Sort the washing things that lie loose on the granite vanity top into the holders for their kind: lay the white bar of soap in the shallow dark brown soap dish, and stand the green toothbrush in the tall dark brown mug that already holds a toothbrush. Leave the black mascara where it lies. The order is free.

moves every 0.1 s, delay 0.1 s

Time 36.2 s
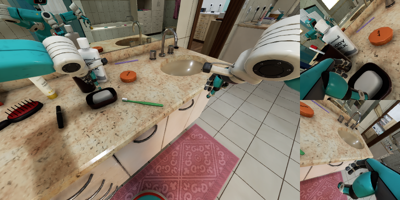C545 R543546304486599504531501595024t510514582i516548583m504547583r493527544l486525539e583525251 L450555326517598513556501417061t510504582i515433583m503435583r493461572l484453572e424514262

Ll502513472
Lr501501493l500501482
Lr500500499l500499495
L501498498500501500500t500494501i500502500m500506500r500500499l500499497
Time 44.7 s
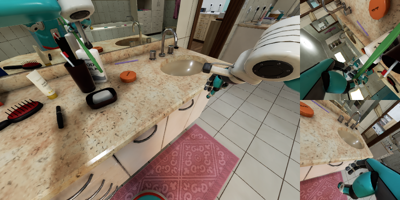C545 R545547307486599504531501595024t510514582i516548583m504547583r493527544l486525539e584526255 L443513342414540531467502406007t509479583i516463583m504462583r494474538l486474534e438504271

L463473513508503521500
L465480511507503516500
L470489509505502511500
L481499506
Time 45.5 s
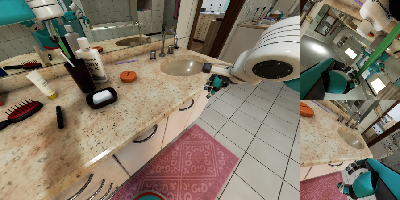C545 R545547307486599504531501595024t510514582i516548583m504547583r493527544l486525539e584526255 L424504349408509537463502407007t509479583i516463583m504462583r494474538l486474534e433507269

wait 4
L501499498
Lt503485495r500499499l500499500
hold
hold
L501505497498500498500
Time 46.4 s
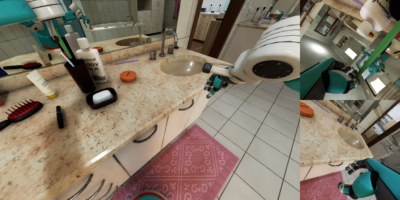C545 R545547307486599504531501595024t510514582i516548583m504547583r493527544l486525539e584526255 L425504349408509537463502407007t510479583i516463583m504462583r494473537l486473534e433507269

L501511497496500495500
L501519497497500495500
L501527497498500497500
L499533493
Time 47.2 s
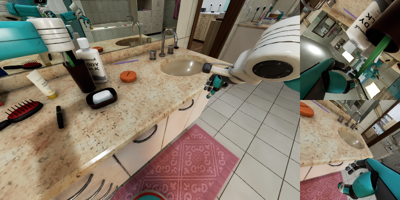C545 R545547307486599504531501595024t510514582i516548583m504547583r493527544l486525539e584526255 L424524346409517537463500407007t510479583i516462583m504463583r494473537l486473534e428513268

L502530497e499515507
L502524497
L501517497
L501512498
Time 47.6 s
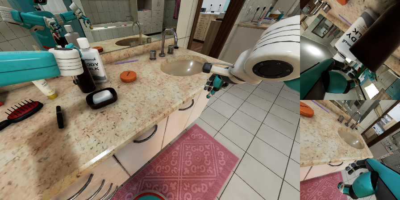C545 R545547307486599504531501595024t510514582i516548583m504547583r493527544l486525539e585526255 L425537345409517537463500407007t510479583i516462583m504463583r494473537l486473534e426518269

L501508499
hold
L500500498t501485495r499499500
L500499498
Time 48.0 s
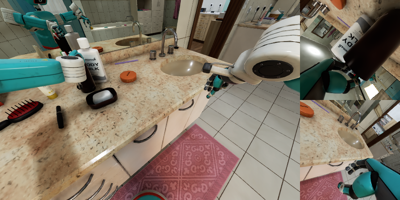C545 R545547307486599504531501595024t510514582i516548583m504547583r493527544l486525539e584526255 L425541345409517537463500407007t510479583i516462584m504463583r494473537l486473534e426520270

hold
Lt501489497i499506498m500504498
Lt500496499i500502499m500502499
Lt500501500i500499500m500499500
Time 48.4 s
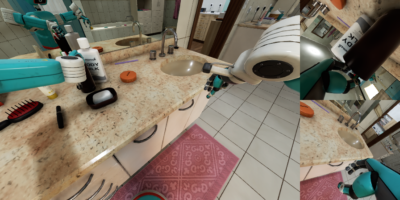C545 R545547307486599504531501595024t510514582i516548583m504547583r493527544l486525539e584526255 L425541345409517537463500407007t510479583i516462584m504463583r493472537l486473534e426520270

Lt500503500i500497500m500497500
Lt500505500i500495500m500495500
Lt500505499i499492499m500493500r500501503l500501502
Lt500502499i499495499m500495500
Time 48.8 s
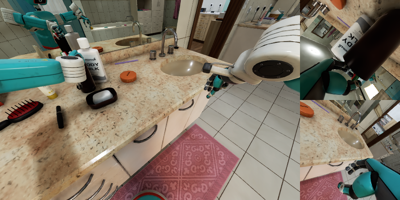C545 R545547307486599504531501595024t510514582i516548583m504547583r493527544l486525539e584526255 L425541345409517537463500407015t510484583i516458583m504458583r493472538l486473534e426520270

hold
L501499498t500499500r500501502l501501502
L507498495r500501502
L514496492t500499500
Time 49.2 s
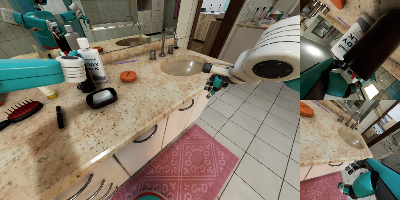C545 R545547307486599504531501595024t510514582i516548583m504547583r493527544l486525539e584526255 L425541345409517537463500407020t510484582i515454583m504455583r493474541l486474537e426519270

L520492488r500500501l500500501
L524487484r500500501
L523479478l500500501
L519472473r500500501
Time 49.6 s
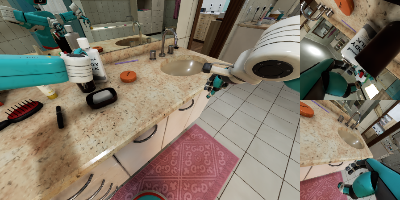C545 R545547307486599504531501595024t510514582i516548583m504547583r493527544l486525539e584526255 L434537340409517537463500407020t510484582i515454583m504455583r493474543l486475538e427517269

L514471470
L510474470
L506479475
L503484481
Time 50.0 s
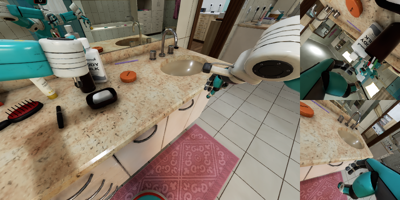C545 R545547307486599504531501595024t510514582i516548583m504547583r493527544l486525539e584526255 L440526328409517537462500407019t510484582i515454583m504455583r493474543l486475539e425512265

L501491489
L500496495
hold
hold
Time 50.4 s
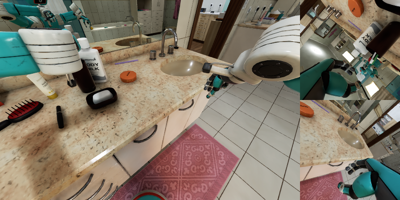C545 R545547307486599504531501595024t510514582i516548583m504547583r493527544l486525539e584526255 L440523324409517537463500407019t510484582i515454583m504455583r493474543l486475539e424511262

hold
hold
hold
hold
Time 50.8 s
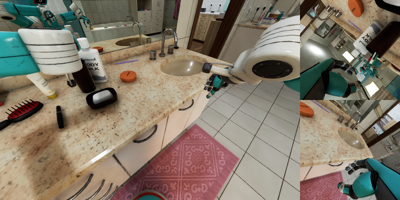C545 R545547307486599504531501595024t510514582i516548583m504547583r493527544l486525539e584526255 L440523324409517537463500407019t510484582i515454583m504455583r493474543l486475539e424511262

hold
hold
hold
hold
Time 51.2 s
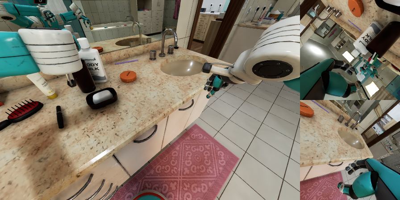C545 R545547307486599504531501595024t510514582i516548583m504547583r493527544l486525539e584526255 L440523324409517537463500407019t510484582i515454583m504455583r493474543l486475539e424511262

done
